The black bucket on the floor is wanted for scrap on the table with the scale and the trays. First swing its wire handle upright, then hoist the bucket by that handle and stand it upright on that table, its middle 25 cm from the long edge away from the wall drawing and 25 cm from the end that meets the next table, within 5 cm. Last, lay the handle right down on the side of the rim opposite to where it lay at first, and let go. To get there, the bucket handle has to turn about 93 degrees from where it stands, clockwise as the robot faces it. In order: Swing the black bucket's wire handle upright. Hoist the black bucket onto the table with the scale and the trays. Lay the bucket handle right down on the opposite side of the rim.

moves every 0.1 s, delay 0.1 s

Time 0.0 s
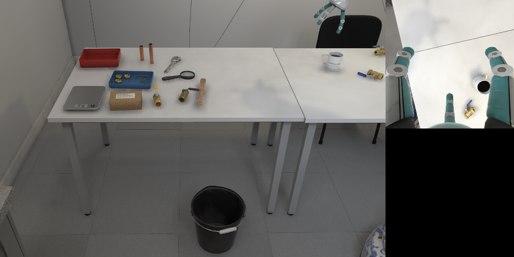C536 R664664702457590498560530574142t500418647i571541647m429541647e742616660

R501499499
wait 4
R500499499
hold
hold
hold
R500499497
R495498491500502500500
R488498483499503500500
R478497472498506500500
R470496462497508500500
R462496452496511499500
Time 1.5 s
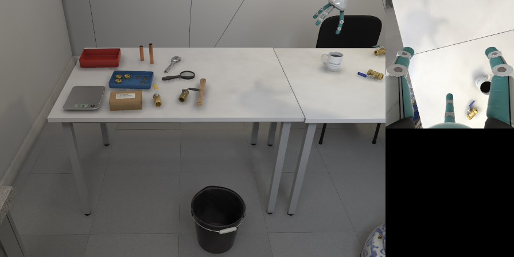C536 R660664697457590499563531571142t500418647i571541647m429541647e741617658

R457495444496512499500e477505483
R454495439496512500500
R453495437495512500500
R452496437495512501500
R452497437494512501500
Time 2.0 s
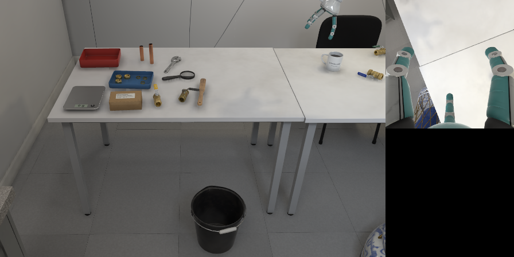C536 R645663679458591501572533561142t500418647i571541647m429541647e733618652

R452499437494512501500
R452498437494511501500e457508478
R451499437494511501500e454508477
R451499438494511501500e452509475
R451500438494511500500e451509472
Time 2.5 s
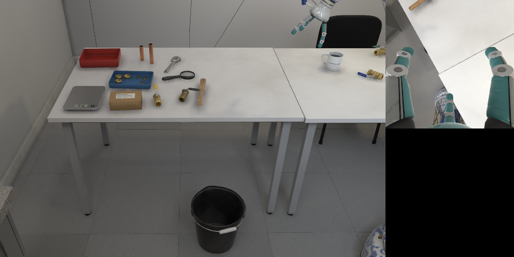C536 R627662655457590501580538546142t500418647i571541647m429541647e718620644

R452500439494511500500e450509470
R451501438494510500500
R451501438494510501500
R451502438494510501500
R451502439494510501500
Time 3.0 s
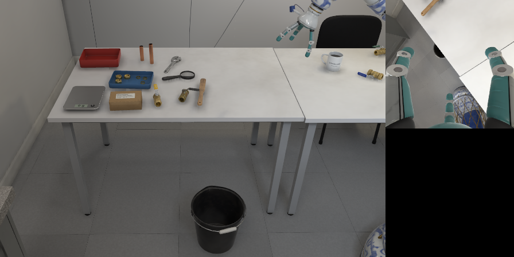C536 R607663632457590499586541531142t500418647i571541647m429541647e699622633

R451503439494510500500e449507458
R450504439494510500500e448507455
R450505438494509500500e449507452
R450505439494509500500e450504452
R450505439494509500500e452503450
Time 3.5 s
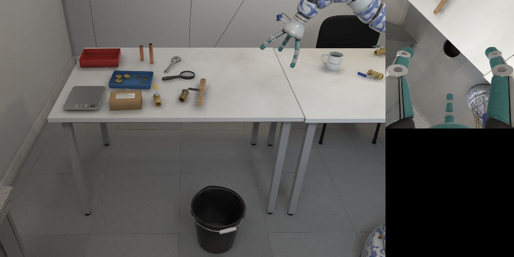C536 R588665610457590498589543516142t500418647i571541647m429541647e679625617

R451506440495509500500
R451505439495508500500
R452506438495508500500
R453508437494508500500
R454508436495508500500
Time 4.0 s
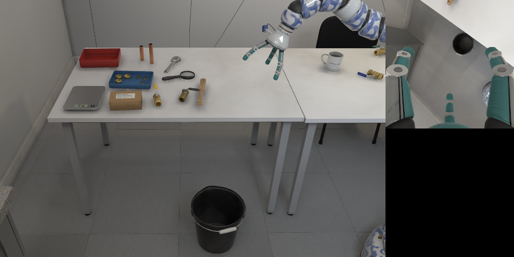C536 R568668587458590495591542503142t500418647i571541647m429541647e661625598

R455508436495508500500
R456508436495507500500
R461509439495507499500
R464507443496506499500
R470506450497505500500
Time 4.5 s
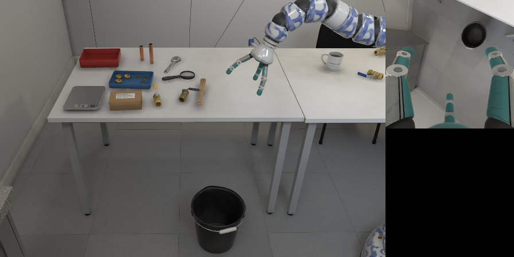C536 R551672564459591492591541490142t500418647i571541647m429541647e645621575

R478507458498504499500
R483503468498503500500
R489503477e490488474
R494501486499502500500
R498500492
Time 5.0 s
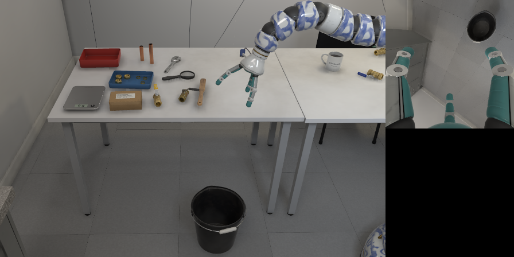C536 R541674548459591491591539484142t500418647i571541647m429541647e637617559

R500498496500501501500
hold
R501498499
hold
hold
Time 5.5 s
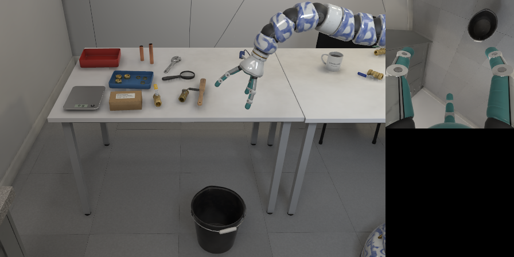C536 R541675546459591491590539483142t500418647i571541647m429541647e636616557

hold
R501498499
R501497499
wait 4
R501499499
R501502499
R501505499e499505498
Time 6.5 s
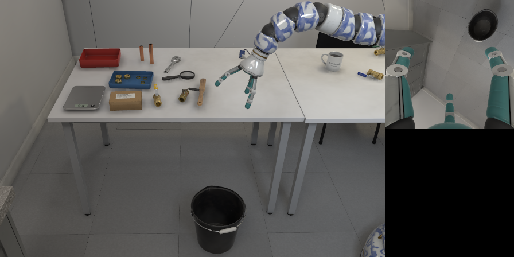C536 R541674546459591491590539483142t500418647i571541647m429541647e636615557

R501510499e499510499
R501514499e499516499
R501518498e498520499
R501523499e499524499
R501527499e499527499
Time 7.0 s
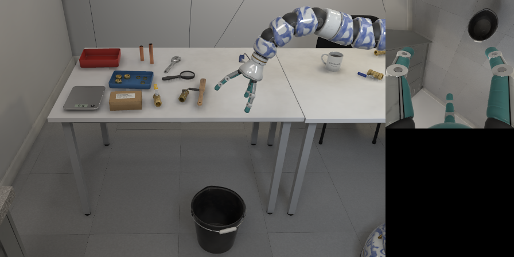C536 R541679546459591491590539483142t500418647i571541647m429541647e636619557

R501532499e499530498
R501534499e499532498
R501535499e499533498
R501533499e499533499
R501531499e499532499
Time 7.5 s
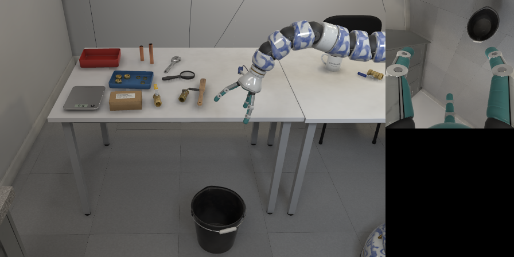C536 R541692546459591491590539483142t500418647i571541647m429541647e636631557

R501531499e499532499
R501531499e499532499
R501531499e499532499
R501532499e499533499
R501532499e499533499
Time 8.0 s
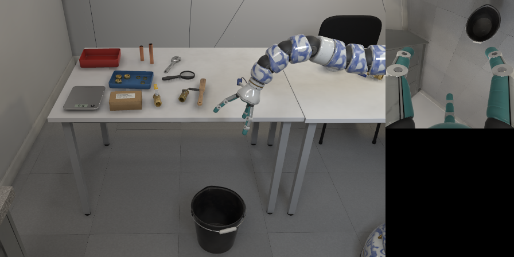C536 R541704546459591491590539483142t500418647i571541647m429541647e636643557

R501532499e499533499
R501531499e499532499
R501531499e499532499
R501531499e499532499
R501532499e499532499
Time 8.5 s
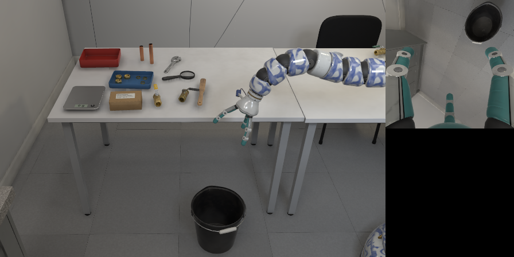C536 R541717546459591491590539483142t500418647i571541647m429541647e636656557

R501529499e499530499
R501529499e499530499
R501530499e499531499
R501532499e499532499
R501531499e499531499
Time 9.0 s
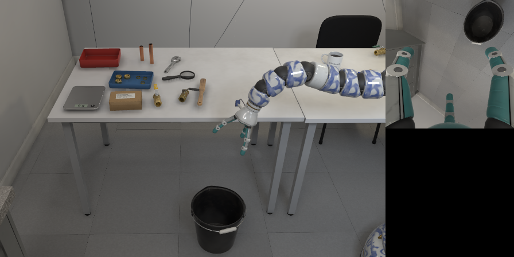C536 R541729546459591491590539483142t500418647i571541647m429541647e636668557

R501529499e499530499
R501528499e499530499
R501529499e499531499
R501530499e499531499
R501530499e499531499
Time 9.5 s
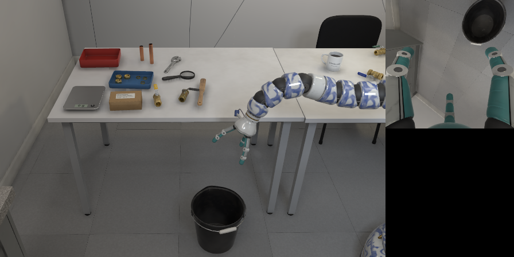C536 R541741546459591491590539483142t500418647i571541647m429541647e637679557

R501531499e499532499
R501530500e498532499
R500531500e498532500
R500529500e498529499
R500528499e499529499
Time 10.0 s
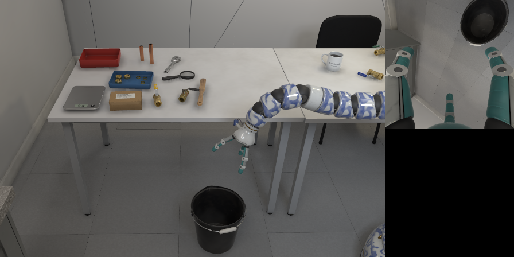C536 R541753546459591491590539483142t500418647i571541647m429541647e637692557

R501528499e499530499
R501530499e499531499
R501529499e499530499
R501529499e499530499
R501527499e498529499
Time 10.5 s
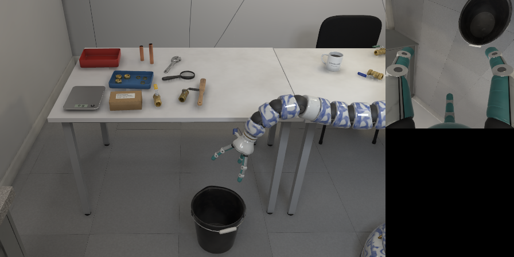C536 R541765546459591491590539483142t500418647i571541647m429541647e636705557

R501524499e499528500
R501520500e499525501
R500516500e498519500
R500511500e497514500
R500506499
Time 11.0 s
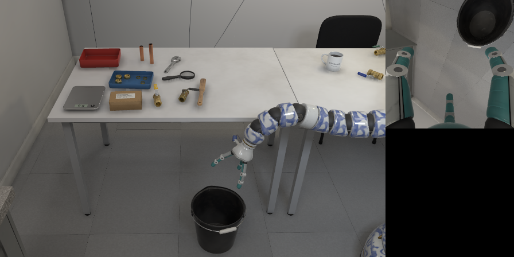C536 R541773546459591491590539483142t500418647i571541647m429541647e636713557

R501503499
hold
hold
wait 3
R501502500e499502499
R500506500e499506499
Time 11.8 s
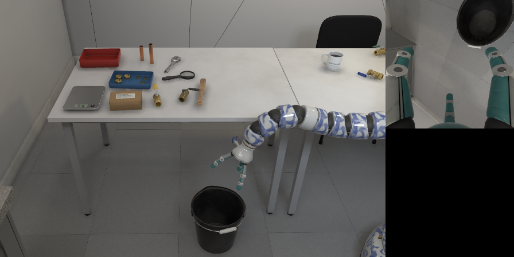C536 R541774546459591491590539483142t500418647i571541647m429541647e636715557

R500513499e499513498
R500518499e499519499
R501524499e499525498
R501529499e499529499
R501535499e500532498
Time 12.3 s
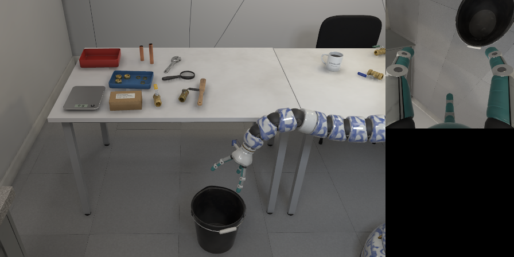C536 R541779546459591491590539483142t500418647i571541647m429541647e636720557

R501536499e499533498
R501533499e499532498
R501530499e499532499
R501531499e499532499
R500531499e499532499
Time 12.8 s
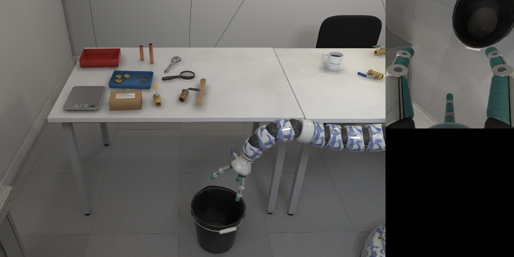C536 R541792546459591491590539483142t500418647i571541647m429541647e636732557

R500532499e499532499
R500528499e499530500
R501525500e499527500
R501525500e499527500
R501526501e499527500
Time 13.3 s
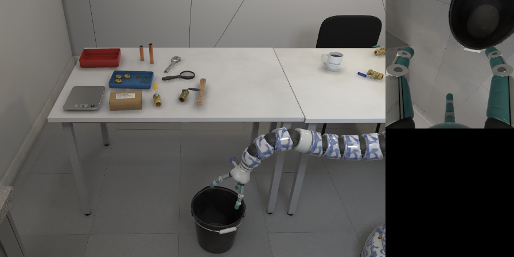C536 R541804546459591491590539483142t500418647i571541647m429541647e636744557

R500527500e499527499
R500526499e499527499
R500525499e499527499
R501527499e499528499
R501526500e499528499
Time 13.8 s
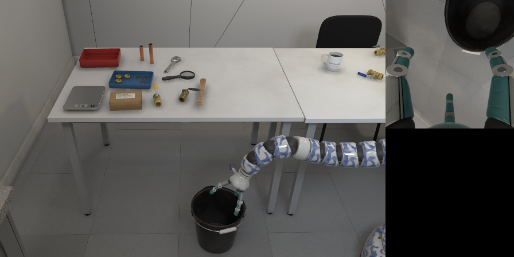C536 R541814546459591491590539483142t500418647i571541647m429541647e636754557

R501528500e499530499
R500529499e499531499
R500532499e499533499
R500532499e499533499
R501532500e499533499
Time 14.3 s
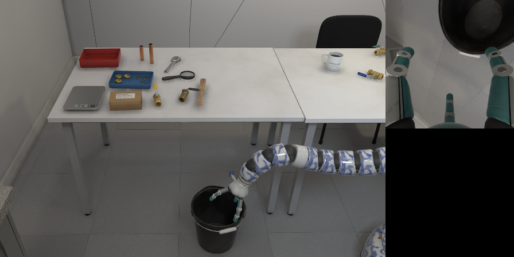C536 R541827546459591491590539483142t500418647i571541647m429541647e636768557

R501531500e499532500
R501528499e499530500
R500524499e499526500
R500519499e498522499
R500513501e499517500
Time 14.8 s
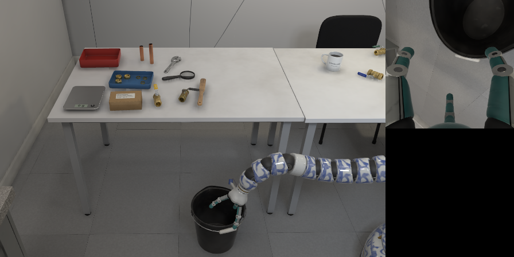C536 R541837546459591491590539483142t500418647i571541647m429541647e636777557

Re499510500
hold
hold
hold
R500507501t500502500i498499500m502499500
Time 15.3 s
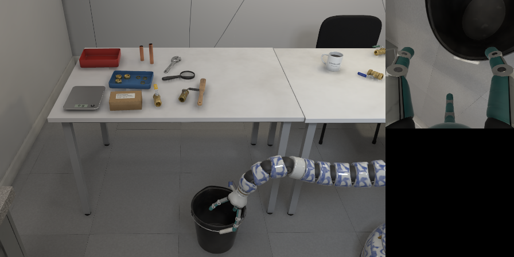C536 R541840546459591491590539483142t500418647i571541647m429541647e636781557

R500517504t500512500i490494500m510494500e500501495
R500534508i490494500m510494500
R500548511500501500500t500510499i491495499m509495499
R500559514t500507499i491495499m509495499
R498562512t500506500i490495500m510495500
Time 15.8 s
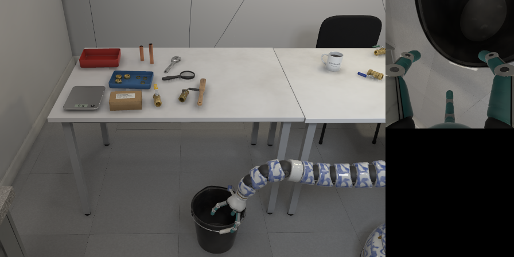C536 R540853549459591490590539482118t500432646i558533647m442533647e636784555

R500561510t500506500i489494500m511494500
R501557505t500506500i489494500m511494500
R501545502t500507500i490494500m510494500
R502533499t500508500i490494499m510494499
R501519498t500508500i490494495m510494495
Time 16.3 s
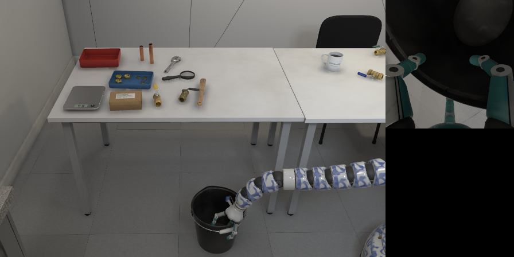C536 R540872551459591490590539482090t500442646i543525647m457525646e633788553

R502511499t500509500i490494491m510494491
Rt500509500i489493487m511493487
R501502501t500512496i496497494m505497494
Rt500512492i496498495m504498495
R500499501t500512489
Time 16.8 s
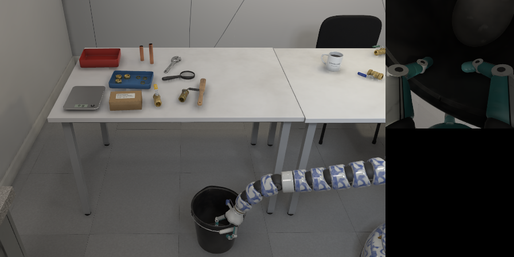C536 R540876551459591491590539482057t500457644i529517635m471517635e632788552

R500496501t500510492i496498498m503498498
R500492501t500512497i488493493m512493493
R501486501t500499500i500500499m500500499
R500480500t500500498i501500500m499500500
R500474500t500497497i506503503m494504503
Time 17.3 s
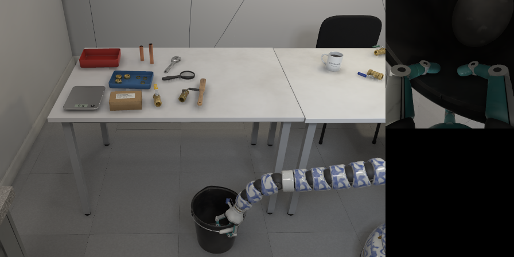C536 R540874552459591491590539482039t500470636i523513630m477513630e632788552

R500470501m495502502e504497506
R500468502m496502501
R498466502i501501500
R498466505
R498468510
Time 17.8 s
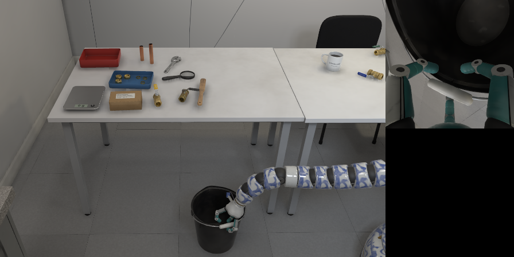C536 R540863552458591491590540482048t500468633i527515633m471517633e635787554

R496470515m501499500
R495473517
R496479516m502499499
R497484513m502499499
R498490509m502499499
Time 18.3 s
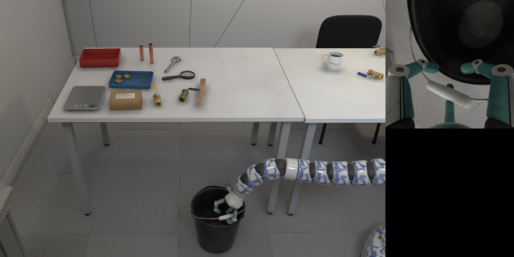C536 R538853557459591491590539482048t500468633i527516632m471517633e634782558

Rm502499499
hold
Rm502499500
hold
hold
R500496501t500504500i496498500m505497500
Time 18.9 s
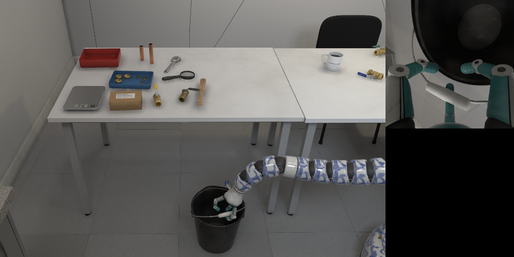C536 R538852559459591491590539482047t500468633i527516632m473516633e633781559

R499494503500501500500
R498490506500503501500i496498500
R497487510500504501500t500506500i496497500m505497500
R496483514500506502500t500506500i496497500
R495481518500507502500i496497500m505497500
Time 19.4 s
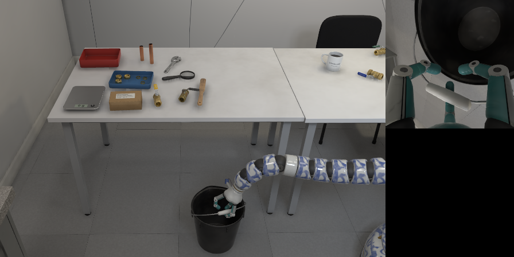C536 R537848562458590492589540479033t500476633i522512632m479512633e633779560

R494481520500508502500t500503500i496498500m505497500
R494481522500508502500t500503499i496498500m505497499
R493482524500508502500t500503499i496498500m502498499
R493483525500508502500t500503500i496498500m499500499
R493485526500508502500t500503500i496498500
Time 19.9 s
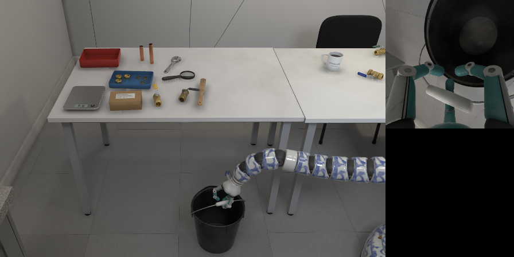C536 R535842570455589496586542471022t500480632i517509632m484509633e633775562

R493486527500508502500t500504500i496498500m499501500
R493488528500508502500t500504500i496498500
R493489528500508502500t500504500i496497500
R493491527500507502500t500504500i496497500
R493492524501507502500t500504500i496497500
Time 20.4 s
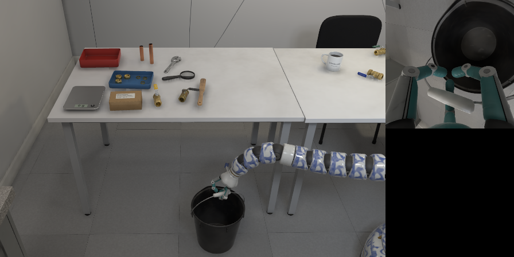C536 R532838580453588501581544462016t500486632i511506633m482510632e630770564

R494494519501506502500t500504500i495498500
R496496513t500504500i495498500
R499498507500503501500t500504500i496498500
R501499502t500504500i497498500
R501499499t500505500
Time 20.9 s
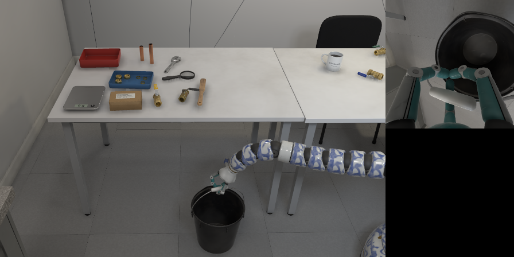C536 R530836587451587504578546457008t500491633i505504633m482511632e628766566

R501499497t500502499i497497497m503498499
R501499498t500502498i496496497m504497499
Rt500503499i498498498m503498500
Ri499498499m503498501
Rm503498501
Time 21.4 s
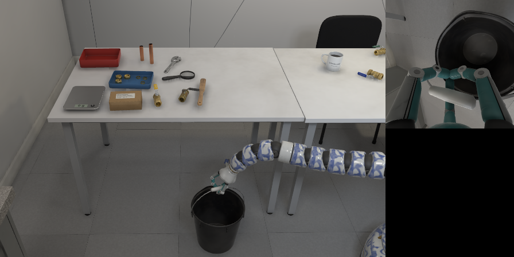C536 R530836586451587504578546456004t500493633i505504634m486509632e628766565

Rt500502499m504498500
Rm504497500
Rm505497500
Rt500501499i499498498m504497500
Rm505497500
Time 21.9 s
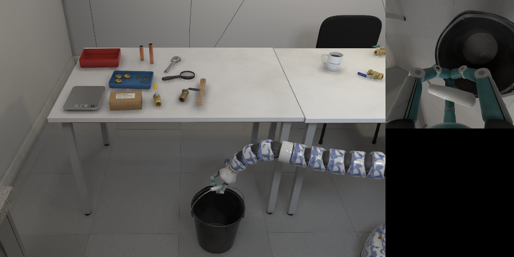C536 R530836586451587504578546456000t500494634i505505634m491505633e628767565

Rm505497499
Rt500502498i497497497m503499498
Rt500503497i496497496m503499496
R500497499m503499497
R501494499i496497497
R501489497
R502483496
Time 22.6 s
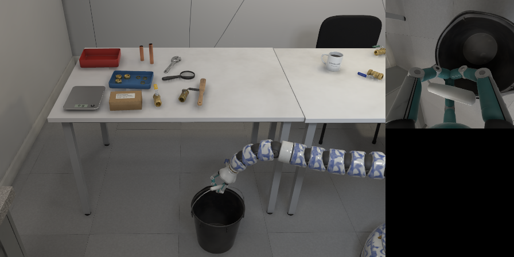C536 R530836586451587504578546456000t500493633i505505633m492504633e628766565

R503475494
R504468492
R504460489
R505455485
R507448482
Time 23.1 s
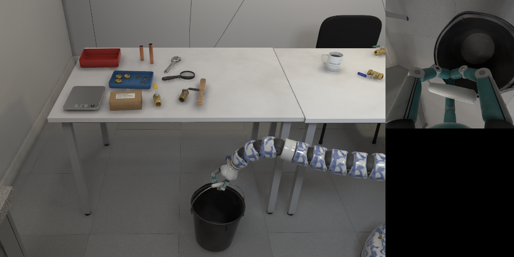C536 R531828584451587505577546457000t500494633i505505633m492505633e630764564

R508442481
R509435476e505470488
R510430475e504466487
R511428472e503463485
R511426472e502462484
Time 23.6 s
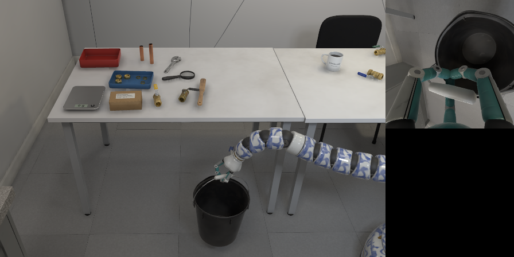C536 R534807576451587505577546457000t500494633i505505633m492505633e633755561

R511429471e500462482
R511433472
R510437474e497470489
R509441476e494476495
R509450480
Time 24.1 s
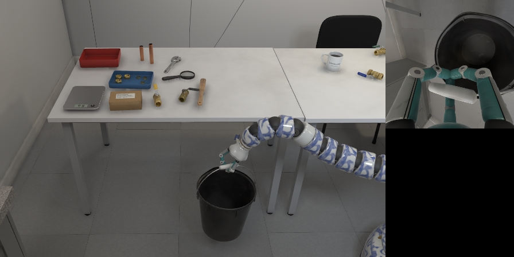C536 R537781566450587505577546457000t500494633i505505633m492505633e634742555

R507456483
R506464485i497497497
R505470488
R504477491
R503484494t500502498
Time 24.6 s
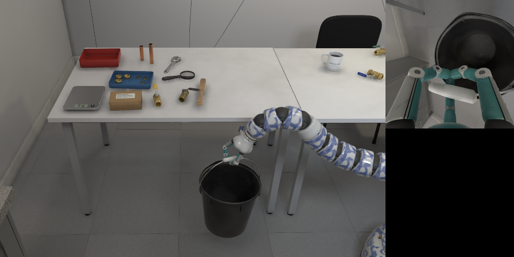C536 R540765559451587505577546457000t500494633i506505633m492505633e633734552

R502490496
hold
hold
Rt500502499
R501497499
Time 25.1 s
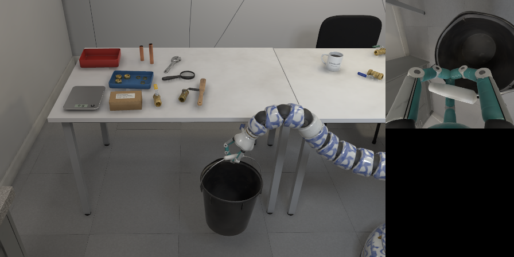C536 R540762558451587505577546457000t500494632i506505633m492505633e632733551

hold
hold
hold
R501496499
R501494499e500495499
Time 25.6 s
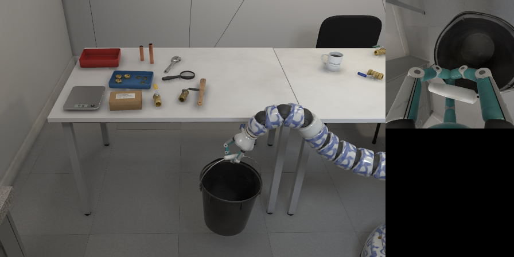C536 R540762558451587505578546457000t500493633i506505633m492505633e632733551

R501490499i497498497e500491499
R501485499e500487500
R501481499e499483500
R501477500e499478500
R501472500e499474500
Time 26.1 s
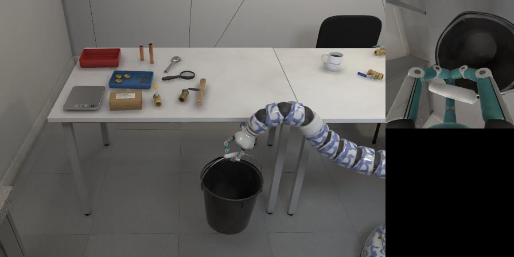C536 R540759558451587504577546457000t500494633i506505633m493505633e632730551

R501468500e499470499
R501464499e498468499
R501464499i496497497e498468499
R501466499e498469499
R501469499e499471499
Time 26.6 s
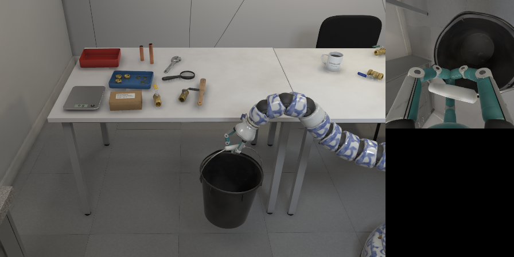C536 R540748558451587504578546457000t500494633i506505633m493505633e632719551

R501472499e500473500
R501471499e500472500
R501468499e499470500
R501468499e499470500
R501467499e499469500
